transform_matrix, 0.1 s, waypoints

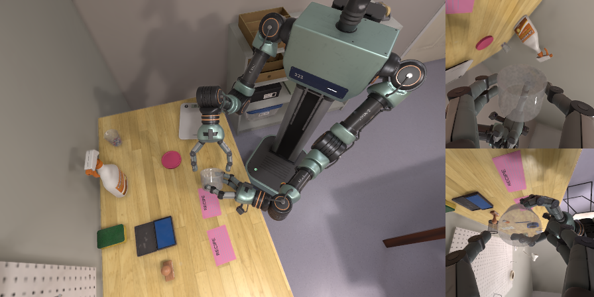R 628 -158 208, 62 44 -65, -58 82 0, 95, tips 0 -57 145, 12 56 147, -12 54 147. L 657 -130 167, 18 -98 -4, 75 11 65, 69, tips 0 46 145, 12 -39 146, -12 -41 146. Camera 882 46 907, -42 -26 -87, -55 84 1
right matrix: -0.527 -0.577 0.624 0.628 -0.377 0.817 0.437 -0.158 -0.762 -0.005 -0.648 0.208; gripper: 0.095; thumb: 0.000 -0.057 0.145; index: 0.012 0.056 0.147; middle: -0.012 0.054 0.147
left matrix: 0.633 0.753 0.179 0.657 0.146 0.111 -0.983 -0.130 -0.760 0.648 -0.040 0.167; gripper: 0.069; thumb: 0.000 0.046 0.145; index: 0.012 -0.039 0.146; middle: -0.012 -0.041 0.146

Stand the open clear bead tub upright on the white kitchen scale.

right matrix: -0.531 -0.575 0.623 0.638 -0.376 0.818 0.434 -0.152 -0.759 -0.004 -0.651 0.194; gripper: 0.087; thumb: 0.000 -0.054 0.145; index: 0.012 0.051 0.147; middle: -0.012 0.048 0.146
left matrix: 0.639 0.747 0.181 0.657 0.150 0.109 -0.983 -0.130 -0.754 0.655 -0.043 0.167; gripper: 0.055; thumb: 0.000 0.008 0.136; index: 0.012 -0.010 0.139; middle: -0.012 -0.011 0.140
